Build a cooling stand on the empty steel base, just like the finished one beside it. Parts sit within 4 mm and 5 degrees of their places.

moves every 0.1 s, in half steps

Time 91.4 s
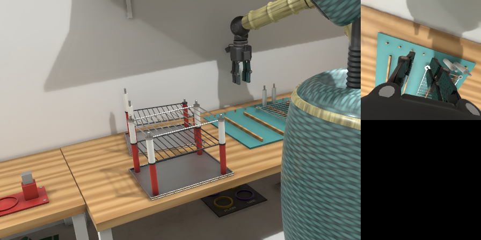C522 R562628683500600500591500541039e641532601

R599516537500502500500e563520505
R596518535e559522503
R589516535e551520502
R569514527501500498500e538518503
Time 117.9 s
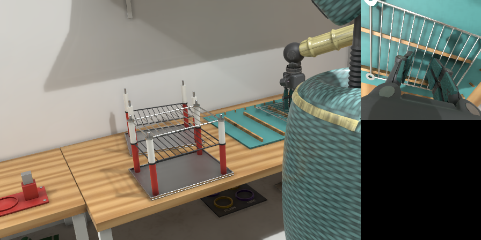C522 R610655655500600500460500592047e704558590

R498522499
R501514498
hold
hold
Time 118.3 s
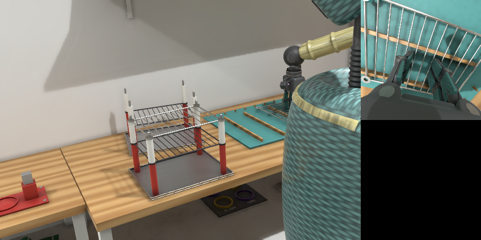C522 R610658655500600500459500591047e704559591

R498498499500500500460
R498500499500500500460
R498500499500500500460
R498500499500500500490
R498500499500500500490
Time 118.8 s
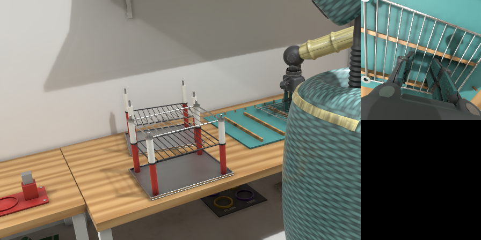C522 R610658655500600500459500591042e703559591

R501500498500500500490
hold
hold
R498500499
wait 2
R498480499
R496458498500502500500e508494492
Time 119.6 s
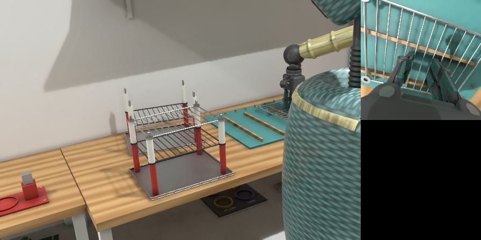C522 R610655655500600500459500591042e704559590

R482436492500508500500
R460424488502514501500
R434428481500522500500
R417440476500530500500e436444508
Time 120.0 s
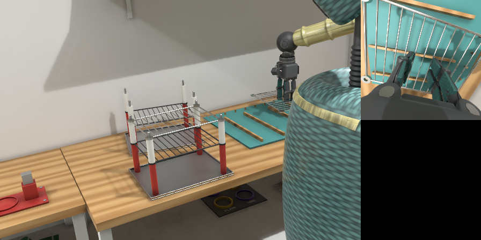C522 R600641652500600500472500596042e699551589

R407448474500534500500e429446509
R407450472500534500500e426446506
R409450473500534500500
R409448473499534502500
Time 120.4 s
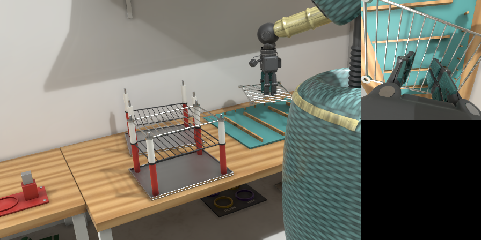C522 R580630647501600500499500600042e682538591

R407446472499534502500
R409450473500534500500e424454495
R409450475500534500500e422458494
R409450475499534502500e420458489
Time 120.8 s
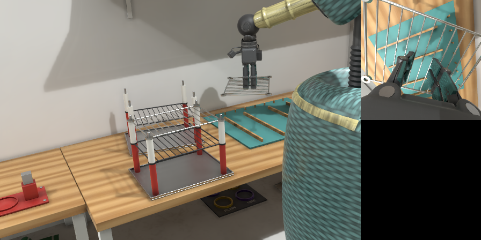C522 R560619642501600499525500597042e664527589

R409448475501534503500e420458484
R409450473502534501500e421462482
R411454474500532500500
R413462475500532500500
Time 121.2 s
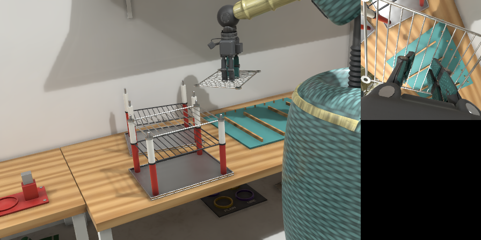C522 R540609636501600500549500587042e646519586

R409470475500532500500
R403478473502532501500e412482483
R401486472501530503500
R403490473499530502500
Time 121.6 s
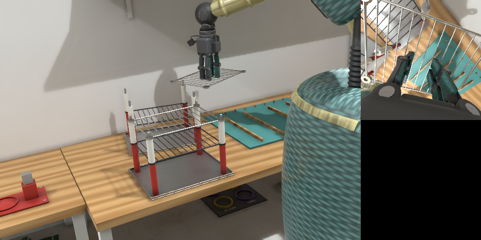C522 R519605630500600500569500572042e626514581

R404494471499532502500
R402498470502534501500e408498477
R399498471502534501500
R399498473500534500500
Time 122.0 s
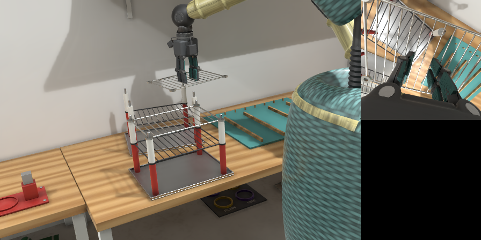C522 R498605624501600500585499552042e605514576

R399498473499534502500
R403500473501532503500e413516475
R418500474502532501500e423516477
R432500481500530500500
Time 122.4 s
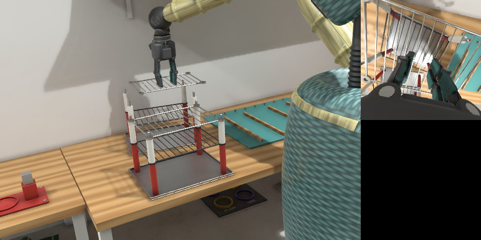C522 R478605619501600500596499529042e585517570

R448500485499520502500
R463502489502508501500
R483502495
R494500498
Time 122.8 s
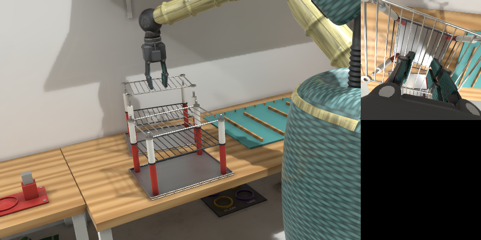C522 R471606617501600500597499523042e577519567

R501498498499500502500
hold
R500500500
R500510500
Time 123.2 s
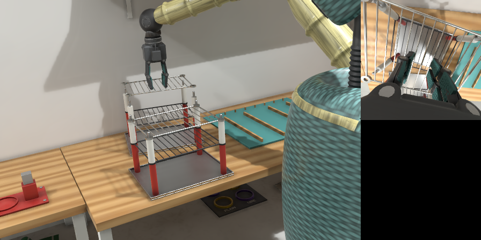C522 R471606617500600500597500522042e577519568

R500520500
R500522500
R500520500502500501500
R500520500
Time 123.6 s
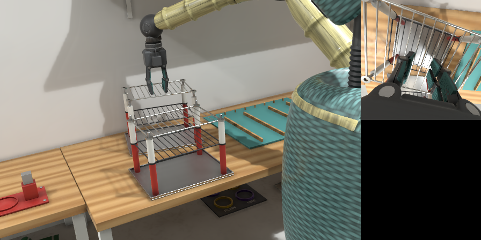C522 R471611617500600500597500522042e576520568

R501520498
R500520500
R500518500
R500510500
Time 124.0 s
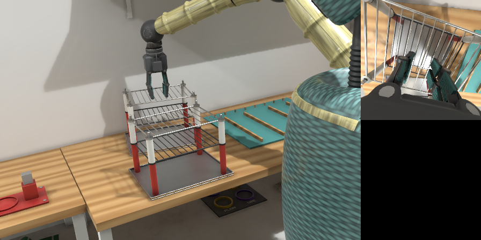C522 R471616617500600500597500522042e576521569

hold
hold
R498500499500500500500
R498502499500500500510
R501502498500500500505
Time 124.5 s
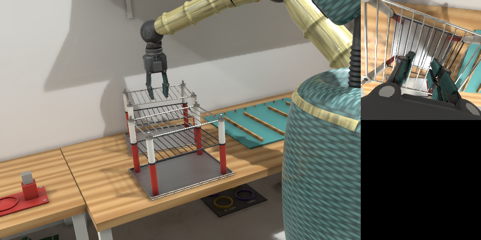C522 R471616617500600500597500522047e575521569

hold
hold
R500498500
Re502504505
hold
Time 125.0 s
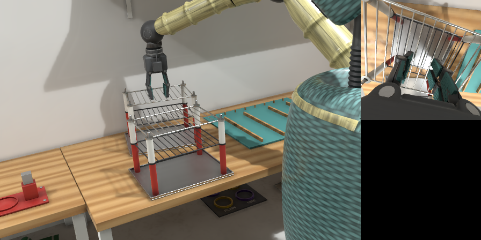C522 R471616617500600500597500522047e576522569

hold
hold
R498480499
R501458498
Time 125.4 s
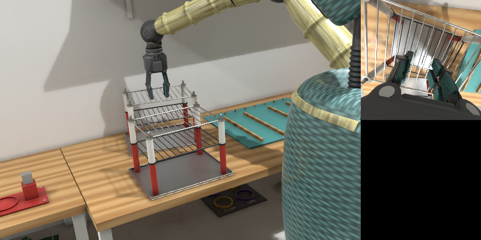C522 R471615617500600500597500522047e576521569

R505440487
R513434473500500500540
R525444445500500500540e536454471
R536460419500500500540e548446463
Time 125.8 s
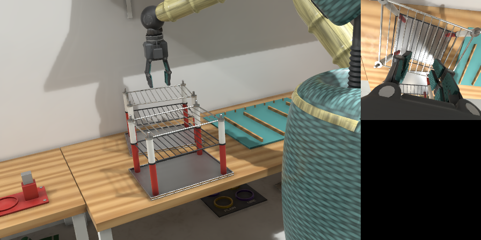C522 R473602611500600501597500522063e581514564

R542470409500500500540e549444455
R543474407498500499526e548446453
R542476409e545450454
R539478417e542458457
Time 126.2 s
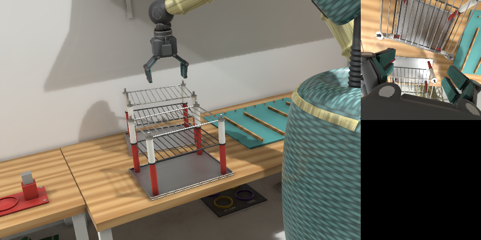C522 R483596591499600501597500522112e592502554

R531484435e533470466
R521490455e522482479
R509496478e510492491
Re503498499
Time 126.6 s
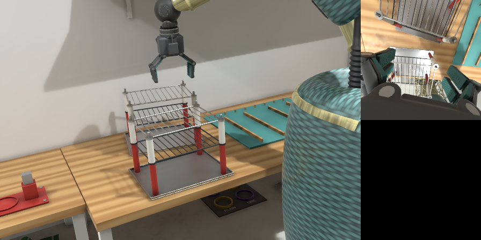C522 R488594581500600500597500522112e597497548

hold
hold
hold
hold
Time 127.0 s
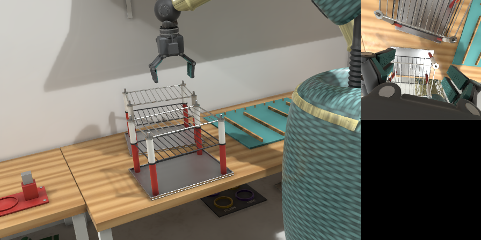C522 R488594581500600500597500522112e597497548

hold
hold
hold
hold
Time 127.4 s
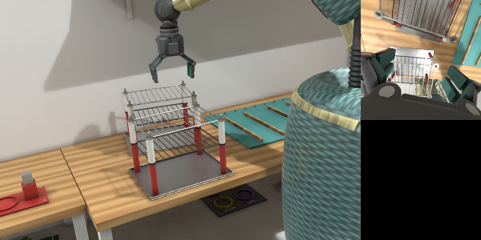C522 R488594581500600500597500522112e597497548

hold
